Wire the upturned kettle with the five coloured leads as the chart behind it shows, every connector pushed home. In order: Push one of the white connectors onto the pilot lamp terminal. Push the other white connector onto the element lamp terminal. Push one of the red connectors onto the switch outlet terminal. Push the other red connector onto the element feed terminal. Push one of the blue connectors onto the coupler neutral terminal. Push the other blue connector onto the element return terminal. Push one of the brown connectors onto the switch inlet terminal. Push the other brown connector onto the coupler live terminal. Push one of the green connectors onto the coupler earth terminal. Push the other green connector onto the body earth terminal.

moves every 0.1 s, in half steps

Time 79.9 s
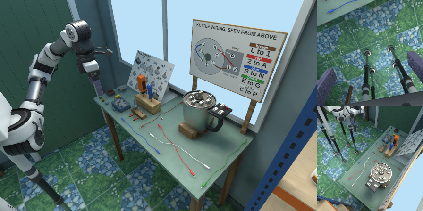C537 R433593404500600499553499415110e360577437

hold
B503497496
B511490485
B522480469
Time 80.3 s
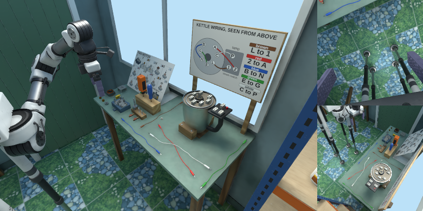C537 R437592400501600499551499414110e364577436

B532471455
B538464446
B541461443
B540461444
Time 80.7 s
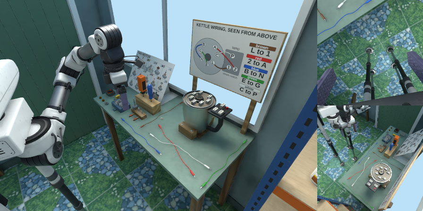C537 R469593376500600499537499407110e399577424

B535466449
B528473459
B518483473
hold
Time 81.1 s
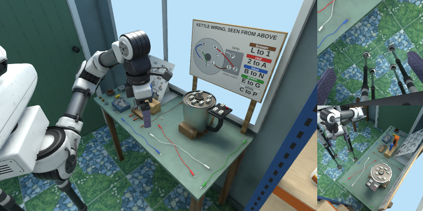C537 R488593357500600499527499404110e427577410

hold
hold
hold
hold
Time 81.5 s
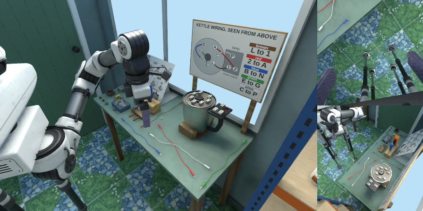C537 R487593357500600499527499404110e426577410

hold
hold
E503501
E521507
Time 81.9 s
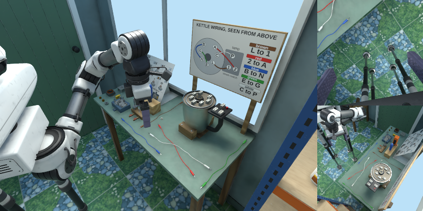C537 R487593357500600499527499404110e427577410

E552516
E585527
E607534
E609535
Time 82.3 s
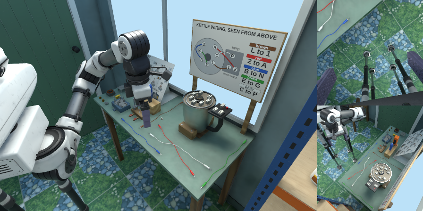C537 R487593357500600499527499404110e427577410

E589528
E556518
hold
hold
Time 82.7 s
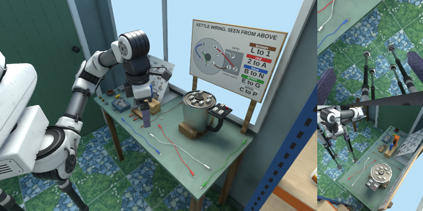C537 R487593357500600499527499404110e427577410

hold
hold
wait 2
R504500501497492500460
R509500502493482502460
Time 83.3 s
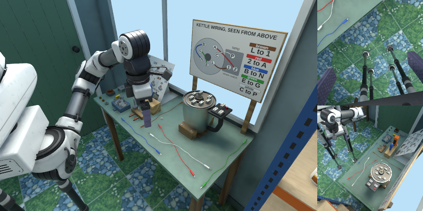C537 R487593357500600498529498404110e427577410

R518510503488474503460
R524522505486468502500
R532534507485466504460
R537542507485466504460
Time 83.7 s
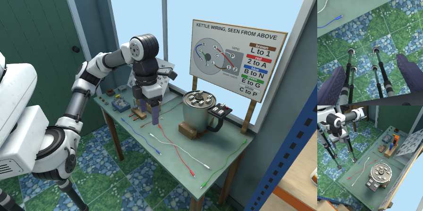C537 R493597359499599488551490415071e426579411

R542550507485466504460e501518508
R544556508485464504460
R546558509485464504472
R548560509486464502500
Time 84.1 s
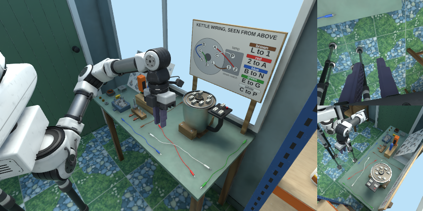C537 R502609360500597477571484431022e427583413

R550562510486466502500
R550564510485466504500
R550564510485464504500
R548562509486464502500e506530509
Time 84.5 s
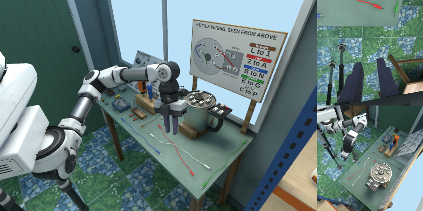C537 R512622362504595468586480453022e429590415

R548560509486464502500e504528508
R548560509485466504500e507530508
R547560510485466504500
R547560510485464504500
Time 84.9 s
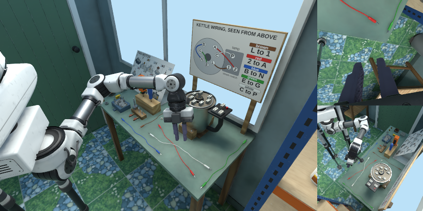C537 R522635364510591459595479478022e431597416

R546556509486464502500
R544554508486464502500
R542552507486464502500
R541552508485464504500
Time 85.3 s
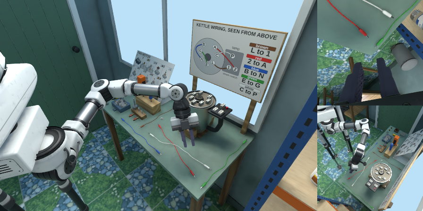C537 R531646365519587454598481505022e433603418

R540548507485466504500
R538546506485466504500
R536542505486464502500
R534540505486464502500
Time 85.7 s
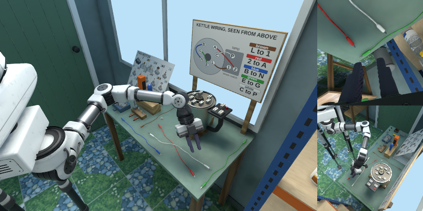C537 R538654366527583451595485528022e434610418

R532536504485464504500
R529536504485464504500
R526532502485466504500
R522530501486466502500
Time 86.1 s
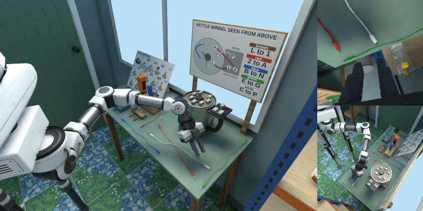C537 R544662367539578451584493554022e434614418

R520524500488468503500
R516520499489472502500
R511516498492478501500
R507514498493484502500
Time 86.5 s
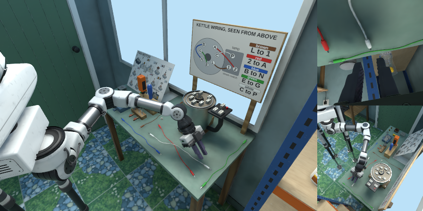C537 R547667367546575453572499569022e433615419

R504508498
hold
hold
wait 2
R509518492498500499500
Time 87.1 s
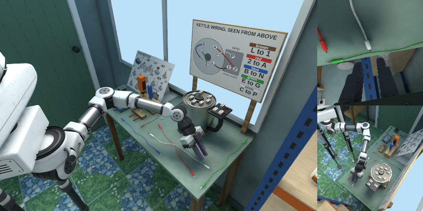C537 R547667367547575453571500570022e433615419

R516538485
R519550482
R514546485
R510538490
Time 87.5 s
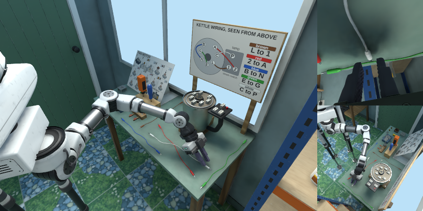C537 R550676363547574452571500570022e437619418

R508528493
R505518496
R501506498
R500500500500502500478
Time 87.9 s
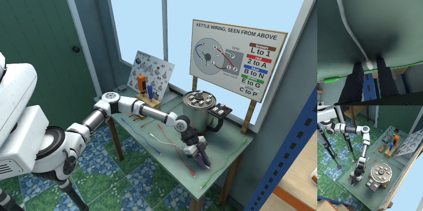C537 R551680363547574453571500570022e438621417

hold
R500500500500500500500
hold
hold
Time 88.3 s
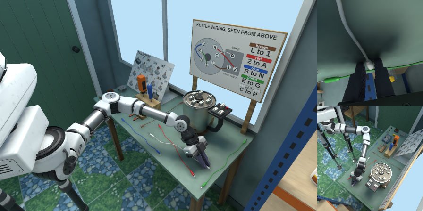C537 R551680363547574452571500570009e438621417

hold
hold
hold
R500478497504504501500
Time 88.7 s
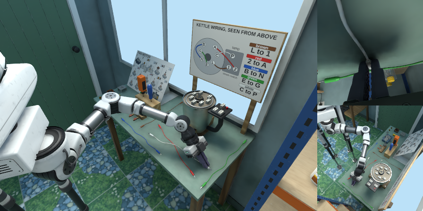C537 R551680363547574452571500570006e438621417

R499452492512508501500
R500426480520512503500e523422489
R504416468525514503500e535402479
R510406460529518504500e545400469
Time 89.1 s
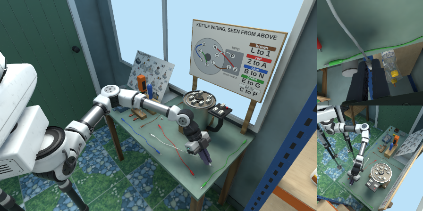C537 R552667359543580458576493564008e443608415

R513402455531520505500
R517402458534520505500
R519406462534520505500
R519410472534520505500e550448453
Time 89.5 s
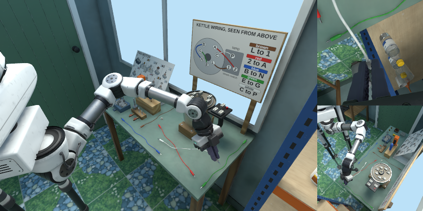C537 R555647351535590473585482550007e453589406

R520416483532520504500e550478460
R520424497534520505500e549496464
R520430507535520503500e549500464
R520438520535520503500e544502468
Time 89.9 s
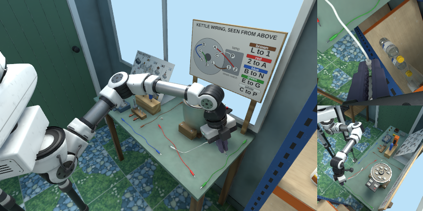C537 R559631349529595490592475532007e463587398

R519448532534520505500e533492469
R516460539531518505500e520482473
R513468542528516503500e511478478
R511474546526514502500e510490487
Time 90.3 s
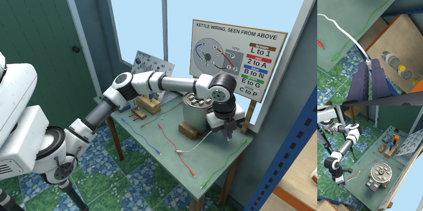C537 R562622356526596507595473514007e468584392

R511480553525514503500e510502493
R512484561529516504500e508500493
R515486571532518504500
R514488578535520503500
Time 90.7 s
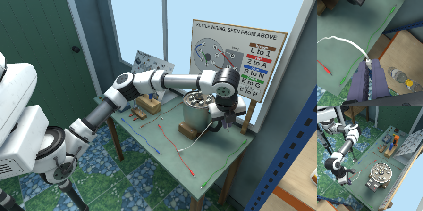C537 R565618368525594523597475497007e469583391

R514492582534520505500
R514494578534520505500
R516498572535520503500e496504505
R518500570536520505500e498516509
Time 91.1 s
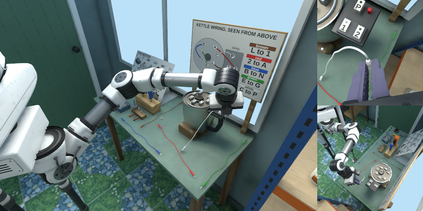C537 R568617385527587542596481478007e468582391

R521502573535520503500e498514509
R524500575534520505500e498512509
R523500577532520504500e496522515
R522500574530518503500e496522515
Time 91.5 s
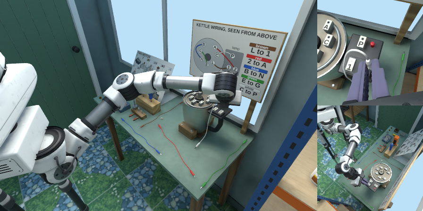C537 R572617400532576557592491461007e468585393

R520502570528516503500
R519500559520512503500
R514500545512506501500
R508500526
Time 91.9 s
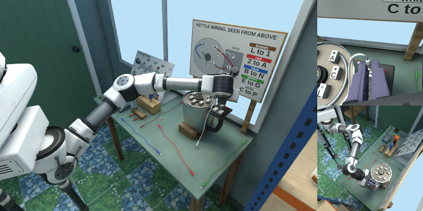C537 R576617412535568565588499452007e467587395

hold
hold
hold
R500500500
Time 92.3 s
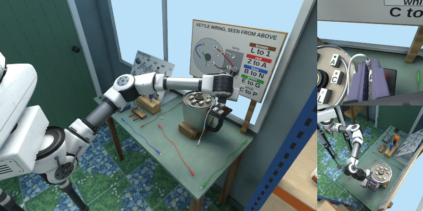C537 R576617413536567565588499452007e468588395

hold
hold
hold
hold
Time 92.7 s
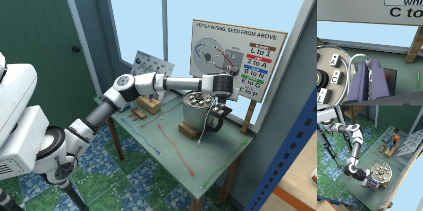C537 R576617413536567565588499452007e468588395

hold
hold
hold
hold
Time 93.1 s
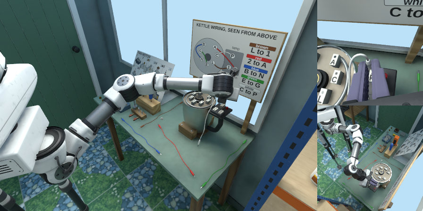C537 R576617413536567565588499452007e468588395

hold
R500502500503502500500
R500506500504500501500
R499510502504500501500
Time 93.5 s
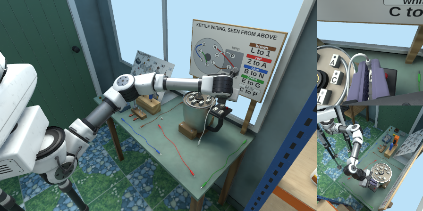C537 R576618413536566566588500452007e467588395

R500512500503500500500
R499512502
R500512500
R500510500
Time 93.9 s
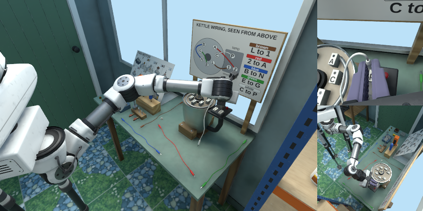C537 R576620413536565567588501452007e467588395

R500510500
R500508500
R502510501
R502510501
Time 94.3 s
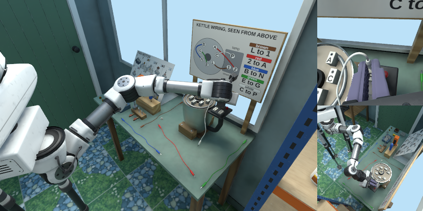C537 R576622413536565567588501452007e467589396

R500512500
R500514500
R499516502500500500500
R499516502
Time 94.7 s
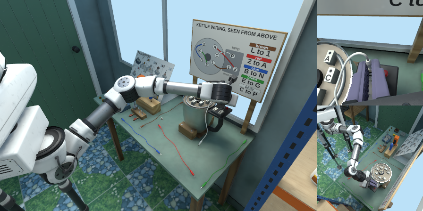C537 R576623413536565567588501452007e467590396

R500520503
R502522501
R502526501
R502526501
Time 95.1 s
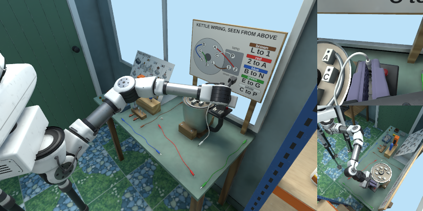C537 R576625413537564567588500452007e467590396

R500528503
R500532503
R500538503
R500542503
